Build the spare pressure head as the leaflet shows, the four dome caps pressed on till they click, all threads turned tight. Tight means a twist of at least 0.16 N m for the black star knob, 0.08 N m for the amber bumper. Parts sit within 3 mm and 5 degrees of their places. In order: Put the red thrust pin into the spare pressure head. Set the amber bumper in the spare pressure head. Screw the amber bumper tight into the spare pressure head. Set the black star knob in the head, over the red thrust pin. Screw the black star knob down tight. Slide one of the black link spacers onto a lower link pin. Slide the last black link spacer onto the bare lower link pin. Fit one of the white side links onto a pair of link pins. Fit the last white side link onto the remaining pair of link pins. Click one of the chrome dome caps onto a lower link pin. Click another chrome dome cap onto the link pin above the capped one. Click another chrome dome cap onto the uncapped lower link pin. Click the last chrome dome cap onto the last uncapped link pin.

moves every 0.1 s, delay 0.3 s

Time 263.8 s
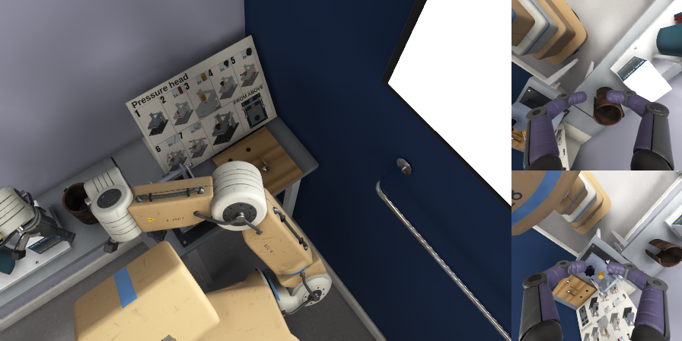C565 R435734326502600496406503535028t500477630i500522631e493665320 L374761331501600501402500520027t500522630i500478631e356682279

B498484469
B497478459
B497473448
B496468438
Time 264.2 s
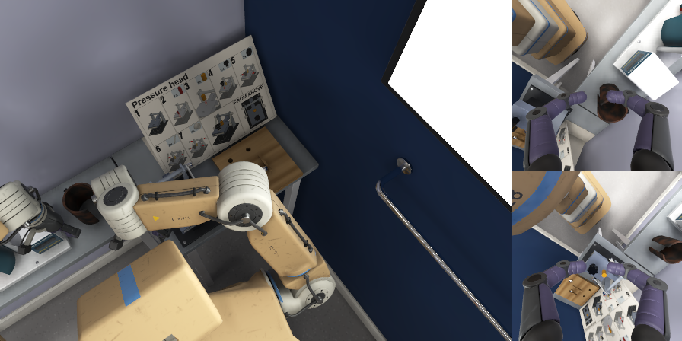C565 R440734327502600496408503538028t500477630i500522631e497665320 L378761335501600501403501524027t500522630i500478631e359682282

B495465432
B494461426
B494459421
B494459421
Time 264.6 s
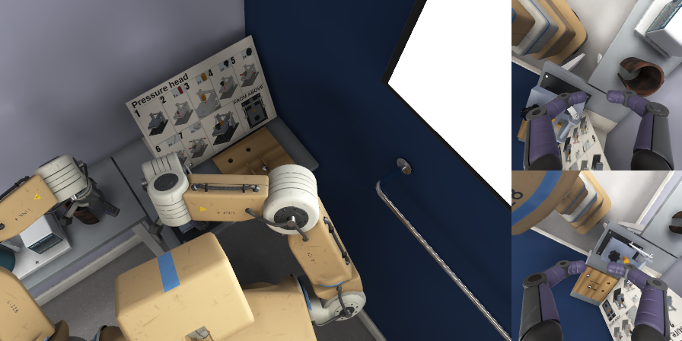C565 R463734334501600496415503553028t500477630i500522631e516665318 L403761351501600500408500539027t500522630i500478631e373682301

B493458419
B494461423
B495463427
B495464431
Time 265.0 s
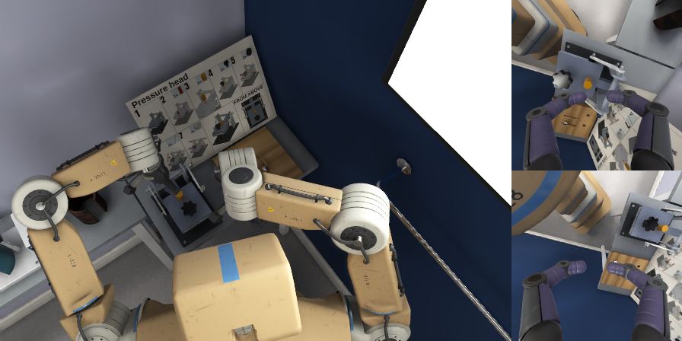C565 R496734337500600496429503571028t500477630i500522631e543665309 L443761367501600500419500559027t500522630i500478631e401682324

B495468439
B496473449
B497478458
B498484469
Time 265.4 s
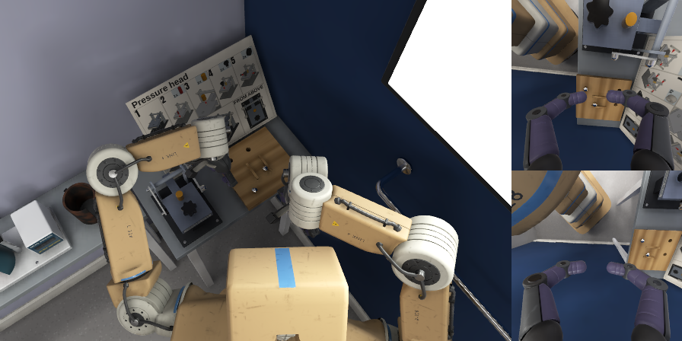C565 R526734332499600496446503584028t500477630i500522631e567665295 L480761373501600500433500575027t500522630i500478631e431682340

B499490481
hold
hold
hold
